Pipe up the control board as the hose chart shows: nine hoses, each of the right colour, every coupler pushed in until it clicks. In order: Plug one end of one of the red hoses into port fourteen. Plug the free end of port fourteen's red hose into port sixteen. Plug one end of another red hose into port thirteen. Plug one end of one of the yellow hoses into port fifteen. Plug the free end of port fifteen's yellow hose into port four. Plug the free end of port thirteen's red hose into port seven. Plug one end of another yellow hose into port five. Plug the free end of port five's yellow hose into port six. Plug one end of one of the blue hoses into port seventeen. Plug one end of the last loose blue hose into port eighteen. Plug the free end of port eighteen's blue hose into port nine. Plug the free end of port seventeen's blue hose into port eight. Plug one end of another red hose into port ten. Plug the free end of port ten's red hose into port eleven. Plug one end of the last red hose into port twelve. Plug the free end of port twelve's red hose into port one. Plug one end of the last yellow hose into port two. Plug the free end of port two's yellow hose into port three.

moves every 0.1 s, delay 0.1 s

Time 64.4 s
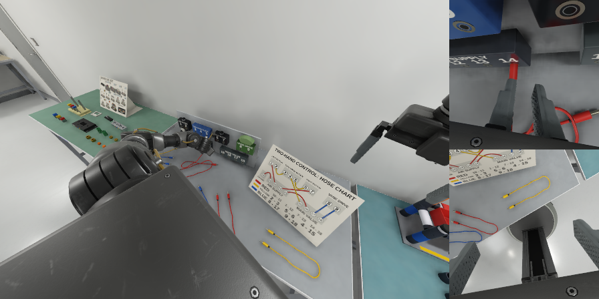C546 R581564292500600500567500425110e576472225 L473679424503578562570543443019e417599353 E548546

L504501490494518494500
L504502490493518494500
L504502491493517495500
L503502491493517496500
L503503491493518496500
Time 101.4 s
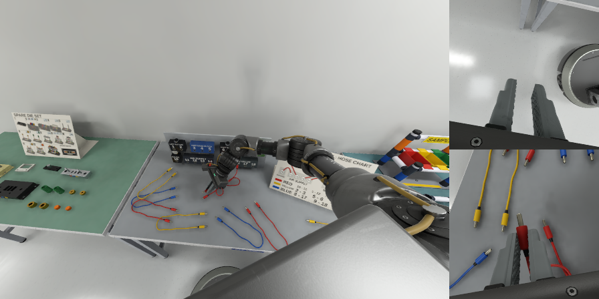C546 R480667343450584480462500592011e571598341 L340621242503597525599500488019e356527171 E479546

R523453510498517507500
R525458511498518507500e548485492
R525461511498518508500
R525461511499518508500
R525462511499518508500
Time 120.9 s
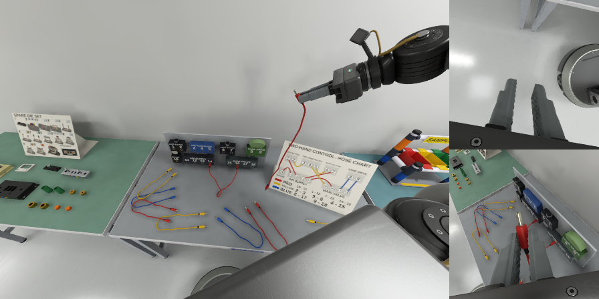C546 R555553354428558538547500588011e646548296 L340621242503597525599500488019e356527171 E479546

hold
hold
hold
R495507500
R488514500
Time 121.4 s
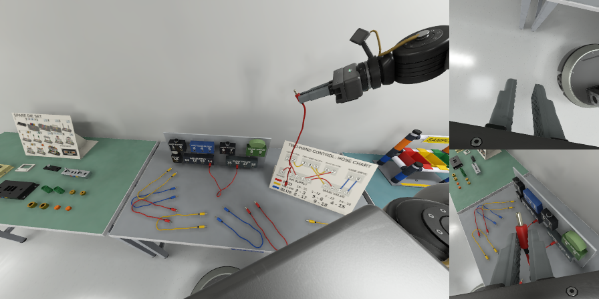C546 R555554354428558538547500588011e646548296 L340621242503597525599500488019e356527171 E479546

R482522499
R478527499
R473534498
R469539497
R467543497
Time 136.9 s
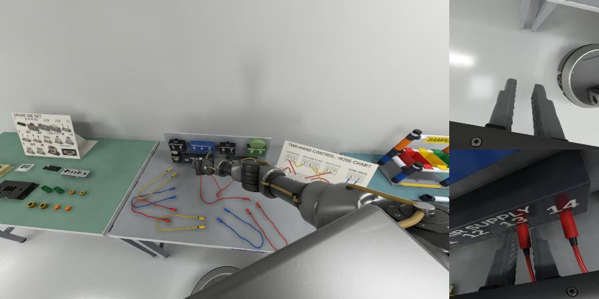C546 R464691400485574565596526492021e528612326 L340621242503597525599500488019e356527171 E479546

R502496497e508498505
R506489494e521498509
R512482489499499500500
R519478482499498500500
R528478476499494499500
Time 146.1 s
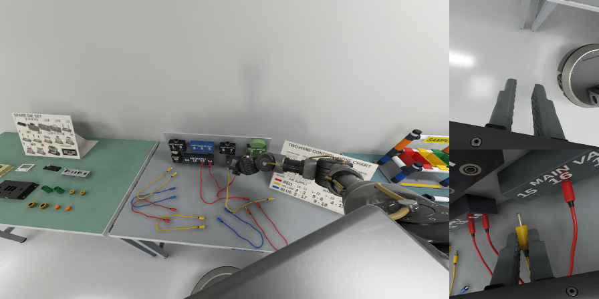C546 R507679386461575553587550493011e595609327 L340621242503597525599500488019e356527171 E479546

R497531508
R499523506
R500513503
R501504501
hold
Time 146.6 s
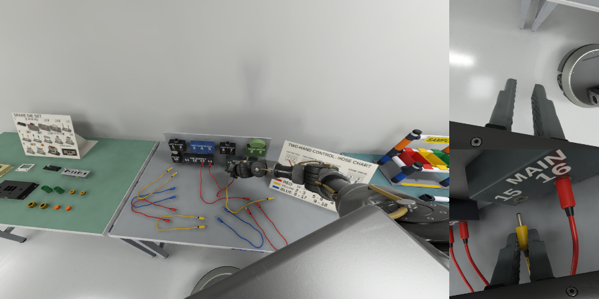C546 R505691389461575553587550493011e587615326 L340621242503597525599500488019e356527171 E479546

hold
hold
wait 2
R503499503496498501500
R506498505494497501500
R505498507495498501500
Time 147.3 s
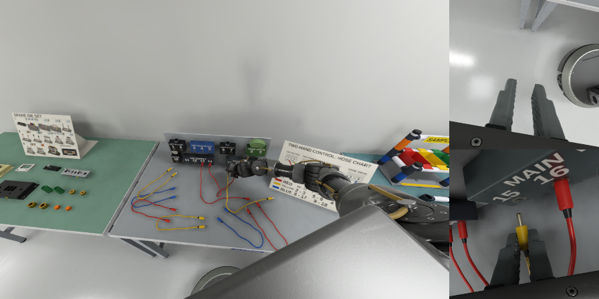C546 R506691390460577550586550493011e587614326 L340621242503597525599500488019e356527172 E479546

R502501506
R500502506
R500501506
R500500506
R501500507
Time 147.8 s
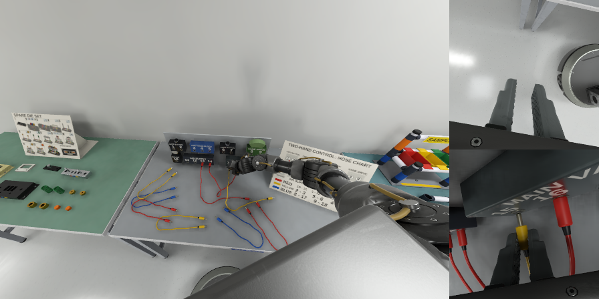C546 R507691393459578547586550493011e586613328 L340621242503597525599500488019e356527171 E479546

hold
R501499503
hold
hold
R501499507
R501500512
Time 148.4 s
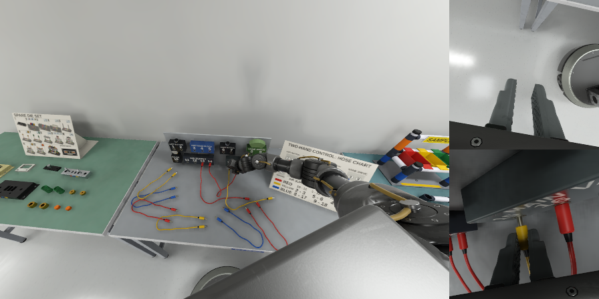C546 R507691394458578547586550493011e585612329 L340621242503597525599500488019e356527172 E479546

R502500516502501499500
R501500515
R501500515502502500500
R501500513
R501499504
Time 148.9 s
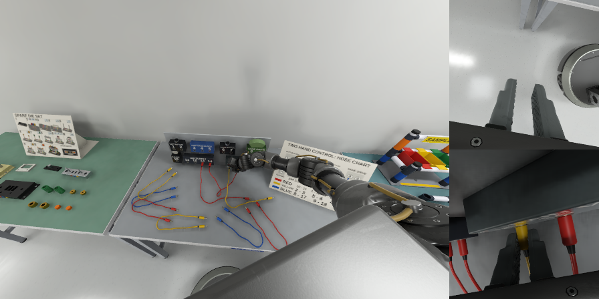C546 R507692398459578547587549493011e582612331 L340621242503597525599500488019e356527173 E479546

R501499498500500501500
R501499497
R500499497
hold
hold
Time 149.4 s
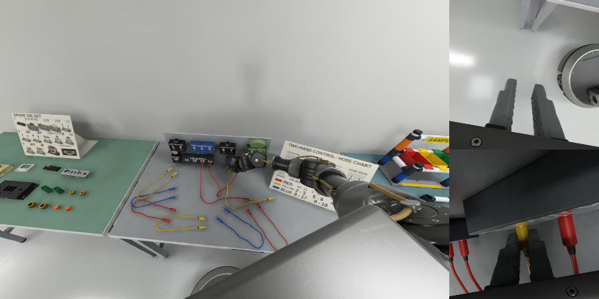C546 R507692396458578547586550493011e583612328 L340621242503597525599500488019e356527171 E479546

hold
R500499497500500500510
R500499497500500500509
hold
R501499498
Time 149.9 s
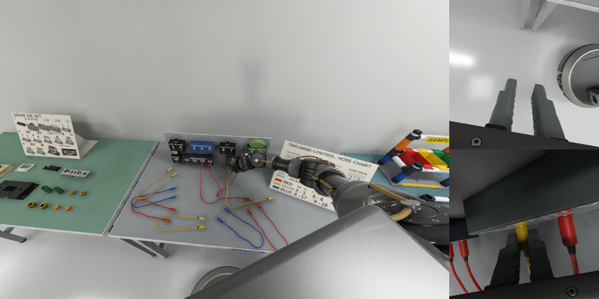C546 R507692396459578547586550493017e583612328 L340621242503597525599500488019e356527171 E479546

R504496498
R507490495e514492501
R513482491500499500500
R518476487
R524472484499496498500
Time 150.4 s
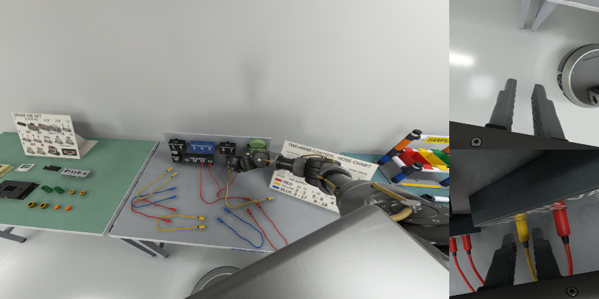C546 R510687394459578547586550493020e589610329 L340621242503597525599500488019e356527171 E479546

R530469481498493496500
R536467481498489495500
R539469481498488494500
R542470481498487493500
R544471480498486493500
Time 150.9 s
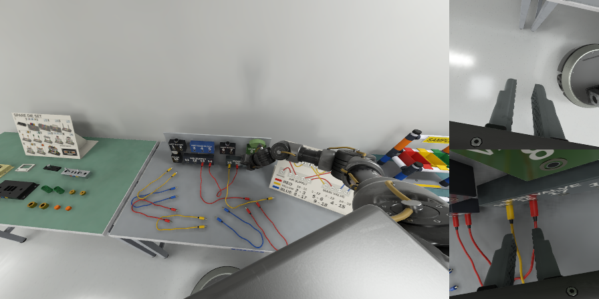C546 R526672385458582540590544504020e608598327 L340621242503597525599500488019e356527171 E479546

R545472480498486493500e534463491
R545472480498486493500
R546473480498486493500
R546474481499486493500
R546474481499486492500
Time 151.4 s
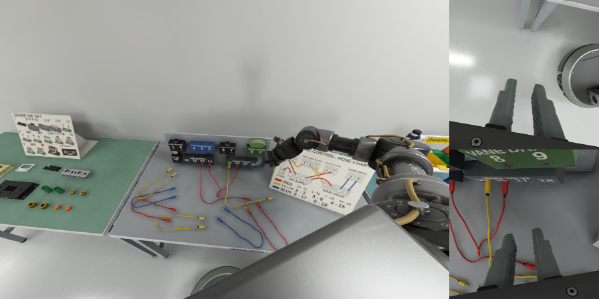C546 R549657375461588528591533525020e625580321 L340621242503597525599500488019e356527172 E479546

R546473480499486492500
R546473480500486492500
R547473481500486492500
R546473481500486492500
R546473481501486493500
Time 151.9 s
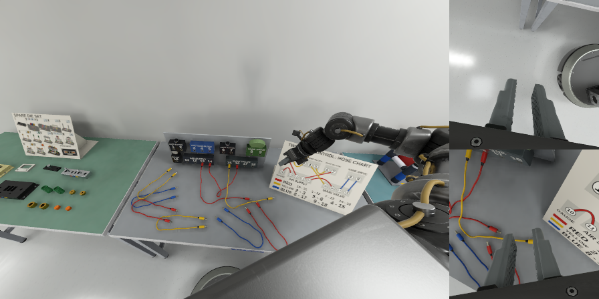C546 R573644365468593520586520547020e638564310 L340621242503597525599500488019e356527171 E479546

R546473480501486493500
R547472480502486493500
R544473481502487493500
R542475482502487492500
R536478484502488493500
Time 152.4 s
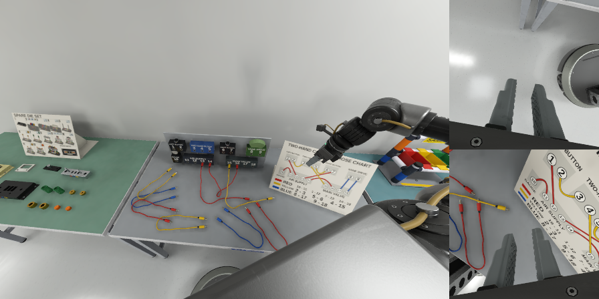C546 R597629355476596516574508567020e647550294 L340621242503597525599500488019e356527172 E479546

R531480487502490495500
R521486491501494497500
R510493496
hold
hold
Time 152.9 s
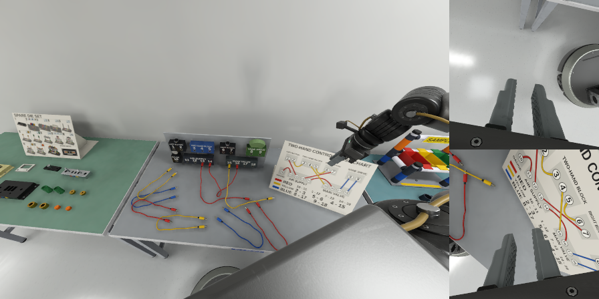C546 R610621349481597516564500577020e650542285 L340621242503597525599500488019e356527172 E479546

hold
hold
B500500497
B500500487
B500500472
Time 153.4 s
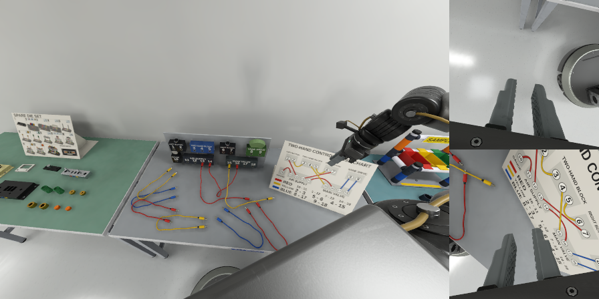C546 R610621349481597515564500577020e650542285 L340621242503597525599500488019e356527171 E479546

R502501500 L501500502 B500500457
Re501501498 B500500446
R502500499 B500500437
R501500499 L501499500 B500500431
L500499500 B500500427
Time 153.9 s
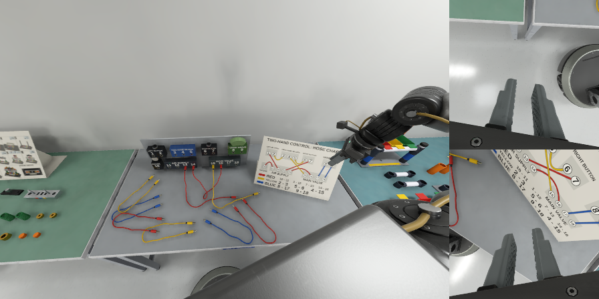C546 R610621349481597515564500577020e650542284 L340621242503597525599500488019e356527171 E479546

L500500500 B500500428
B500500431
B500500437
B500500446
B500500457
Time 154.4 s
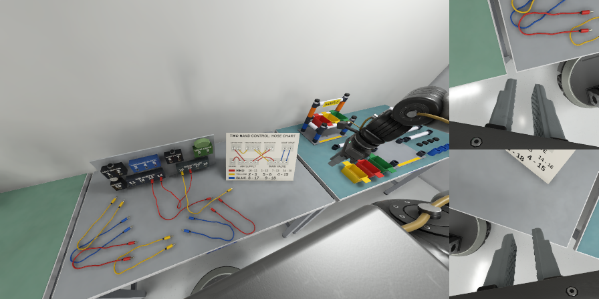C546 R610621348481597515564500577020e650542284 L340621243503597525599500488019e356528172 E479546

R499499500 L499500498 B500500471
B500500485
R498499501 L499500498
R498500501
hold
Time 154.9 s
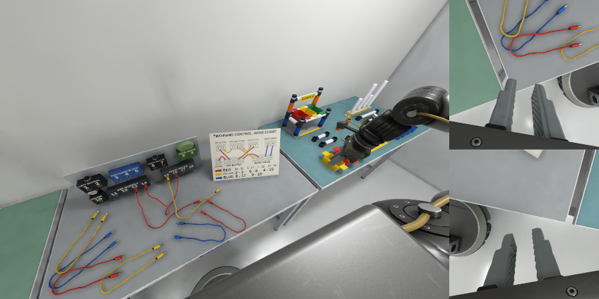C546 R610621349481597515564500577020e650542284 L340621242503597525599500488019e356527172 E479546

hold
L502500501
L511503505500501500500
L522506511501502500500
L532510517502504500500
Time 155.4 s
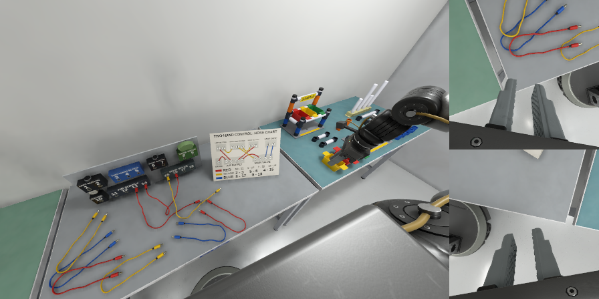C546 R610621349481597515564500577020e650542285 L341621243503597525599500487019e356528172 E479546

L539513521503505499500
L545516523504506499500
L548518525504507499500
L549518526504507499500
L550518526504507499500
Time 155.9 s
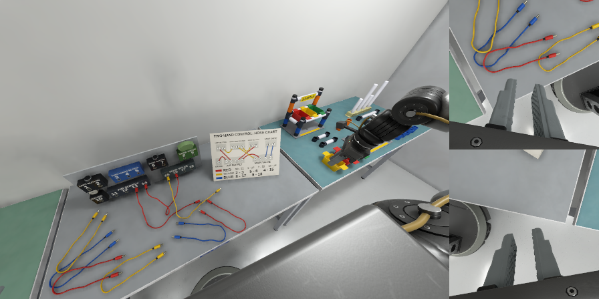C546 R610621349481597515564500577020e650542285 L362628253507595529598500478019e351539176 E479546

L550518526504506499500
L549518526503506499500
L550518527503506499500e499569545
L550518529503506499500e501554552
L549518530503506499500e503540555
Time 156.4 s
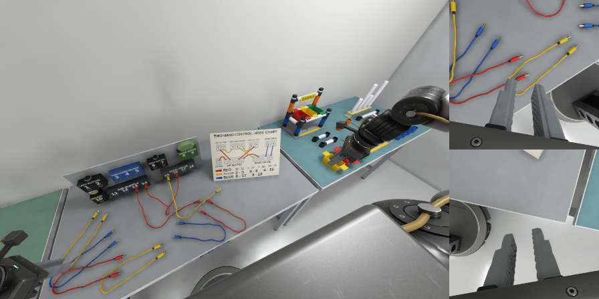C546 R610621349481597515564500577020e650542285 L387638267512593535594500467019e347572193 E479546

R501500500 L548518530503506499500e505531556
L548518530503506498500e509525557
L547518531503506498500e511519557
L545518532503506498500e514513555
L545518534503506498500e518516552
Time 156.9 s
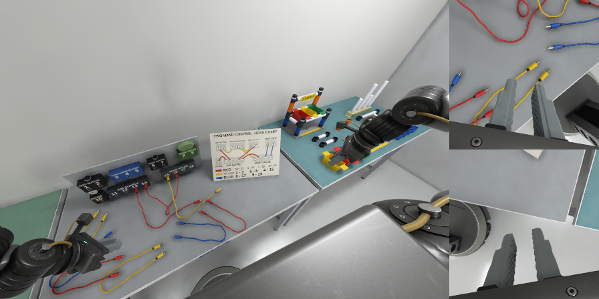C546 R610621349481597515564500577020e650542284 L412647283518591538590500457019e350588222 E479546

R499500501 L543518534503506498500e523522545
L543518535503506498500
R500500500 L541518536503506498500
L541518537504506498500
L540518538504506498500
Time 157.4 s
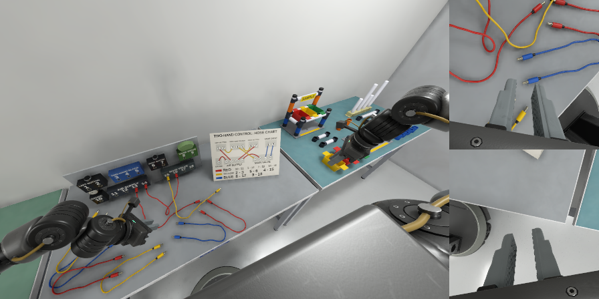C546 R610621349481597515564500577020e650542285 L434657301525588540585499447019e362599245 E479546

L540518539503506498500
L539518541503506498500
L537518541503505498500
L537518542503505498500
L536518541503506498500
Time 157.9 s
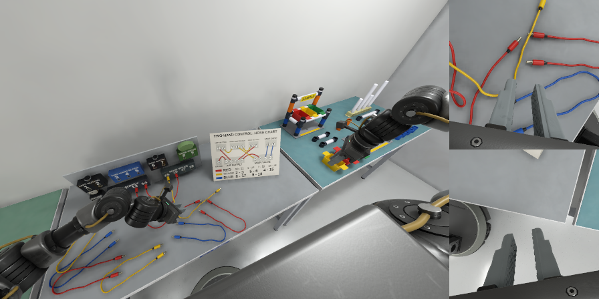C546 R610621349481597515564500577020e650542285 L455666322532585541579500439019e380611259 E479546

L536519541503506497500
L535520540503506497500
L535522540503506497500
L534523540504506497500
L531523536503506497500
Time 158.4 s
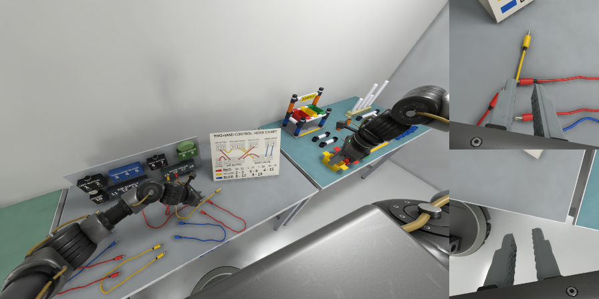C546 R610621349481597515564500577020e650542285 L474677343540582541572499430019e400615272 E479546

L526523531503505498500
L520523524
L513522516
L505514508
hold
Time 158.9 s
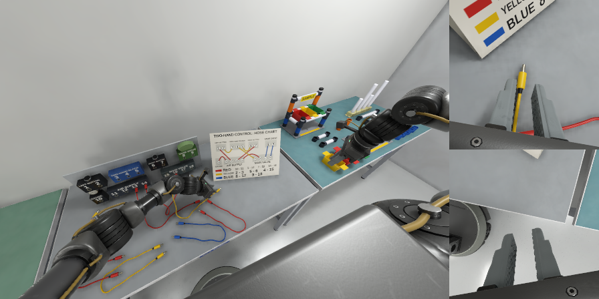C546 R610621349481597515564500577020e649542285 L487689357546579541566500425019e420615280 E479546

hold
L499500499
R500500499
L503504502499500501500
L506511504497499503500
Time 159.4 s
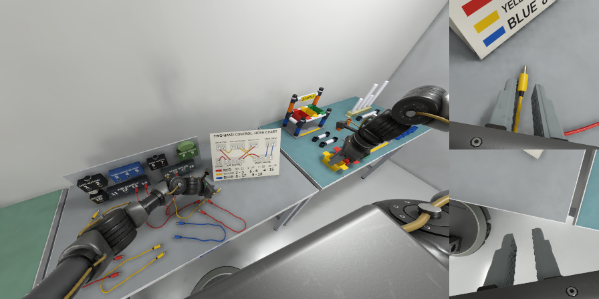C546 R610621349481597515564500577020e650542285 L487690358546579541567500425019e422615281 E479546

L507517505496498504500
R500500501 L506519504496498504500
L504518503
L502516502499499501500
L500512500
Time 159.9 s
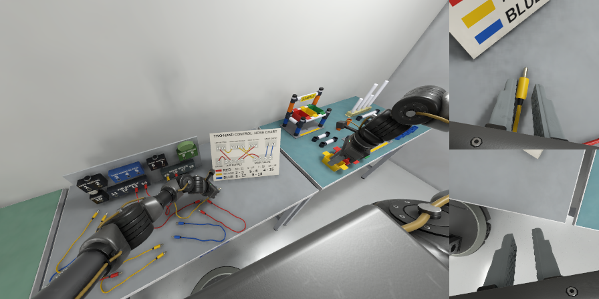C546 R610621349481597515564500577020e649542285 L490698360541583537568500427019e435613284 E479546

L500507500
hold
L500501500
hold
R500500499 L500500500500500500480
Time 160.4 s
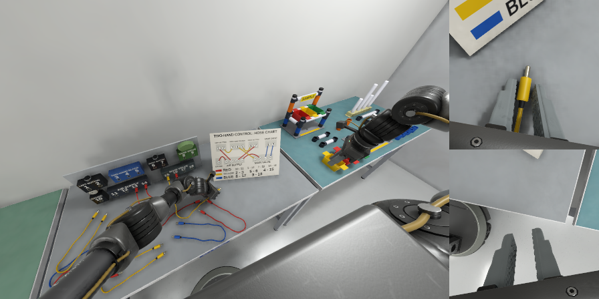C546 R610621349481597515564500577020e650542285 L490702360540584537568500427019e440613285 E479546

hold
hold
R499499500
L499500500
hold
hold
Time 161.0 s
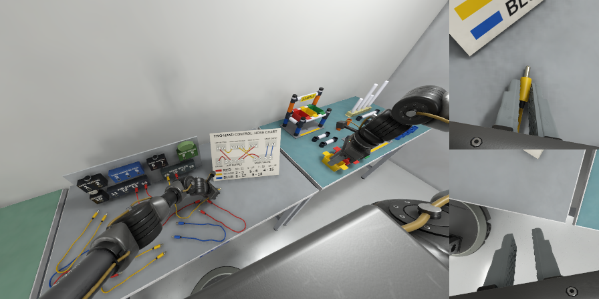C546 R610621349481597515564500577020e650542285 L490702360540584537568500427011e440612285 E479546

hold
L499491500
R500500500 L497482500
L492473501500499500500
L486469501500497500500e465496500
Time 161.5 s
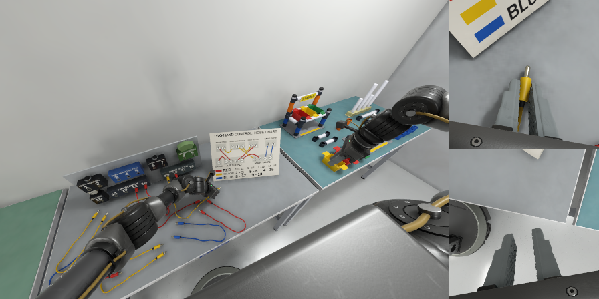C546 R610621349481597515564500577020e649542285 L490698361540584538569500427011e435613284 E479546

L475466502500492499500
L465466503500486499500
L455470505501483499500
L450474506501482499500
L446480506501482499500
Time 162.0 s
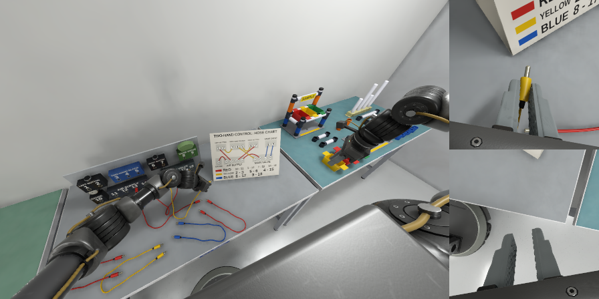C546 R610621349481597515564501577020e650542285 L475682362533583545580500440011e415612281 E479546

L445483505501482499500
L444484503501482499500e468498485
L444484499501481499500e469497484
L444485495501481500500e470498482
L445485491501481500500e472500480
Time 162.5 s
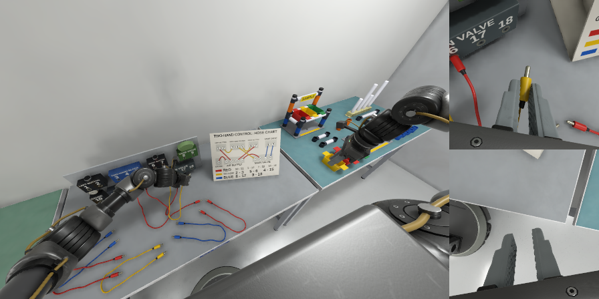C546 R610621349481597515564501577020e650542285 L447672364518582555595499470011e398612273 E479546

L446485487501481500500e473500478
L446484483501480500500e474500476
L449484479501481500500e475500475
L450485476501481500500e476500475
L450486475501482501500e478499476
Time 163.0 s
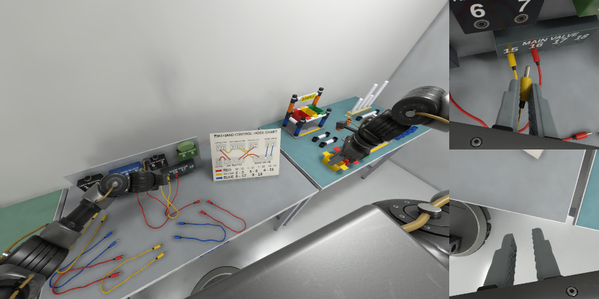C546 R610621349481597515564500577020e650542285 L419664356499581559600499504011e384612261 E479546

L450488475501482501500e481498477
L452491480501482501500e485498481
L456496486501482500500e489498486
L461503495501485500500
L468508503500490501500
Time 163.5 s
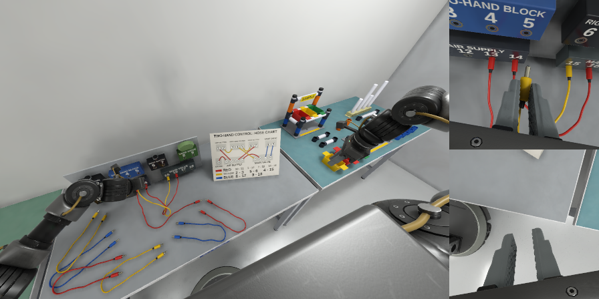C546 R610621349481597515564500577020e650542285 L395659345479579557594499535011e374611250 E479546

L478510510500495501500
L485510512
L493507508
hold
hold
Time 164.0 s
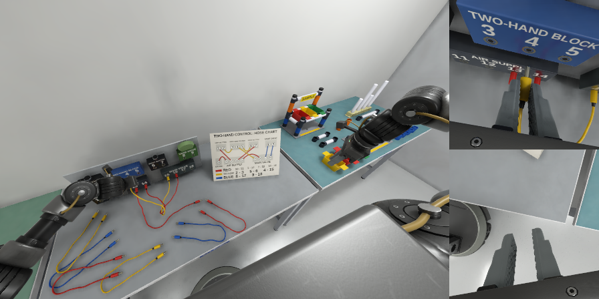C546 R610621349481597515564500577020e650542284 L384663349473579555590500544011e373610250 E479546

hold
hold
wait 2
L501500501
R500500499
L501500500
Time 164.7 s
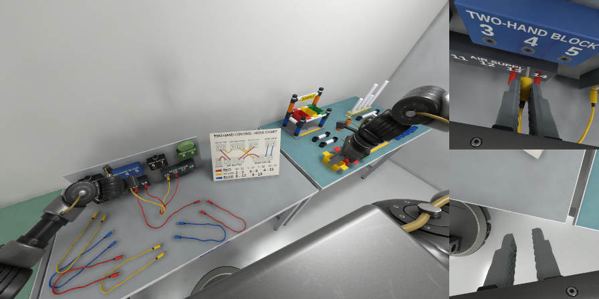C546 R610621349481597515564500577020e650542285 L384663349473579555590499544011e373610250 E479546

hold
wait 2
L495498503501500500500
L491496507
L491497508
L494499507501500501500
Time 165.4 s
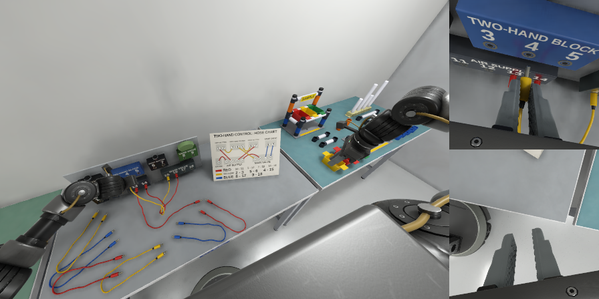C546 R610621349481597515564500577020e650542285 L382663350473578556590499544011e373610251 E479546

L497500506
L497501505
L497500505
L497500505
L497500505
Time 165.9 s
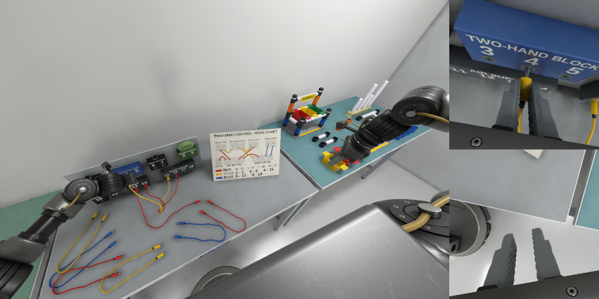C546 R610621349481597515564500577020e649542285 L380662353473578557590500544011e373609253 E479546

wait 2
R500500501
hold
L498501503
L497501506
L495501510501500500500
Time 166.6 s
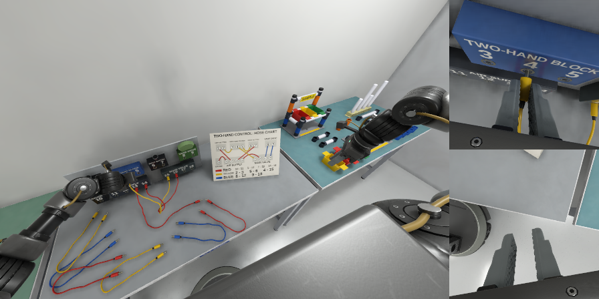C546 R610621349481597515564500577020e650542285 L380662355473578557590500544011e373608254 E479546

L494501511
L493501514501500500500
L493501514502500501500
L495501511
L497501506
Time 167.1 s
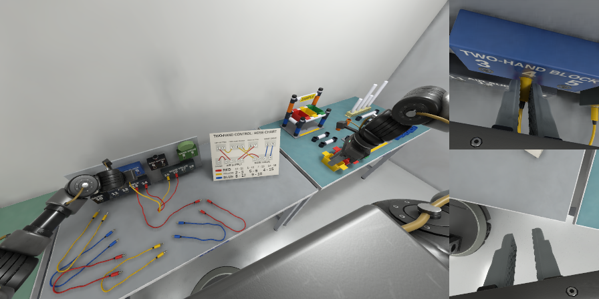C546 R610621349481597516564500577020e649542286 L379663357473578557590500543011e374608257 E479546

L499500501501500499500
L501500499500500499500
L501500499
R500500500 L500500499
L500500499500500500500
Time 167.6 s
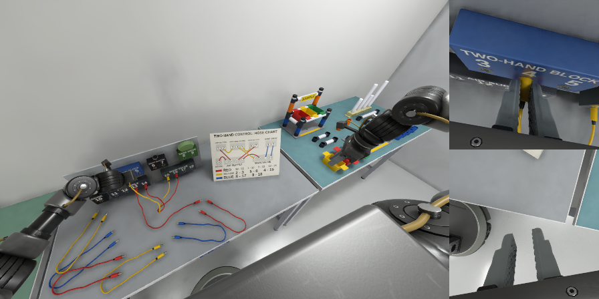C546 R610621349481597515564500577020e650542284 L379662356473578557590499543011e374608254 E479546

hold
L500500499500500500510
L500500499500500500508
hold
hold
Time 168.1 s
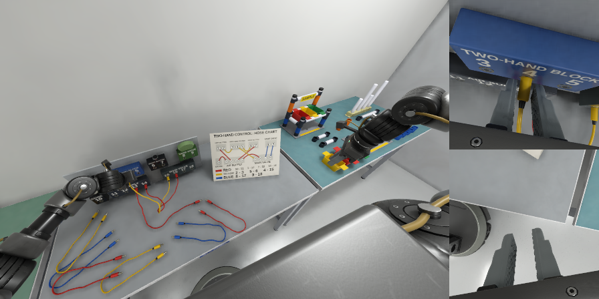C546 R610621349481597515564500577020e650542285 L379663356473578557590499544020e374608254 E479546

L501497499e498497501
L503490497e497496500
L506483495500501500500e497496500
L512479494500503500500
R500499498 L517479495499507500500
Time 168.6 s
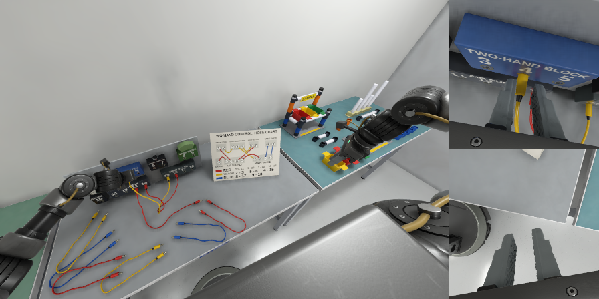C546 R610621349481597515564500577020e650542285 L381658354474578557590499543019e373607254 E479546

L522484498498512499500
R500500500 L526492501498516499500
L529499504498518499500
L531504507498519500500
L533508509498519500500
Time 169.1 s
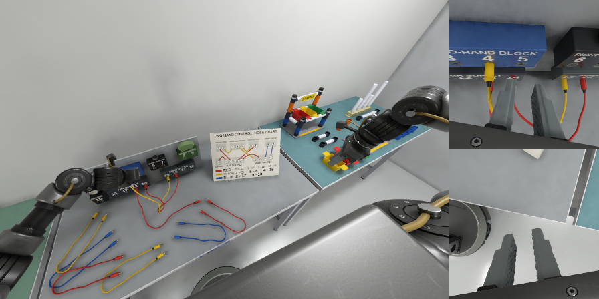C546 R610621349481597515564500577020e650542285 L394653354489579560598499519019e373606255 E479546

L534512510498519500500
L533514509498519499500
L533515507499519499500
L532515504499519500500
L532514502499519500500e509498512
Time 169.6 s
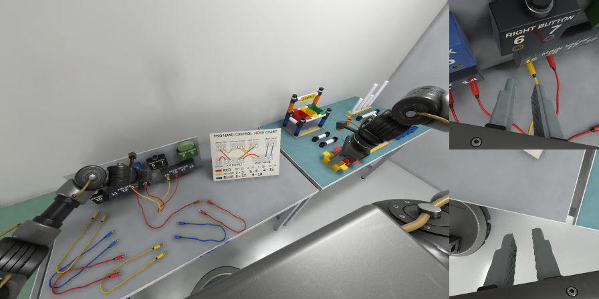C546 R610621349481597515564500577020e650542285 L411659359509581558599499485019e378607261 E479546

L531513501498519500500
L531513498498519501500
L531514495498519501500
L531514493499519501500
L531514491499519501500
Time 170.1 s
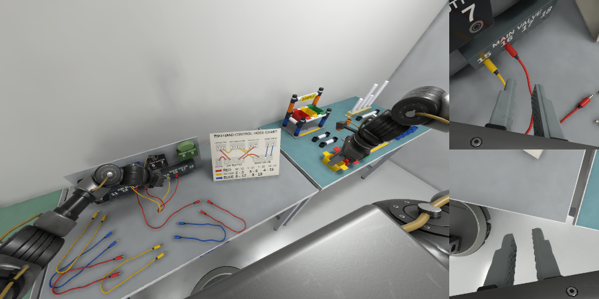C546 R610621349481597515564500577020e650542285 L427667358526583549588500453019e383606267 E479546

L531514488499519501500
L531515485498519501500
L530515483498518501500
L531516483499519501500
L529516483499519501500
